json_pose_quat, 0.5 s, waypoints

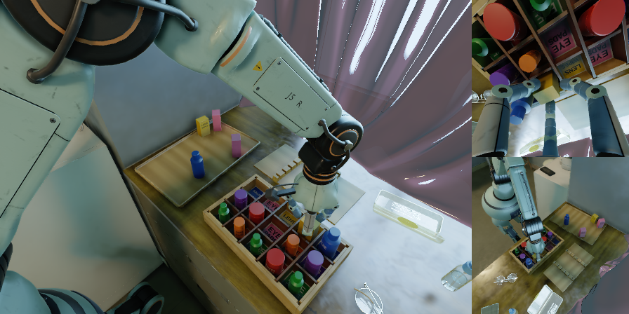R 447 -248 72, 0 -3 -100, 93 37 -1, 37, tips 0 -27 147, 23 13 147, -23 14 147. Base. Camera 102 -340 573, 55 48 -68, 64 -77 -3
{"arm": {"position": [0.447, -0.248, 0.072], "rotation": [0.010, 0.562, 0.827, -0.010], "gripper": 0.037, "thumb": [0.000, -0.027, 0.147], "index": [0.023, 0.013, 0.147], "middle": [-0.023, 0.014, 0.147]}, "base": [0.000, 0.000, 0.000]}

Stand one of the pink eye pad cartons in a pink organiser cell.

{"arm": {"position": [0.456, -0.225, 0.113], "rotation": [0.010, 0.549, 0.836, -0.010], "gripper": 0.041, "thumb": [0.000, -0.029, 0.147], "index": [0.025, 0.014, 0.147], "middle": [-0.025, 0.014, 0.147]}}
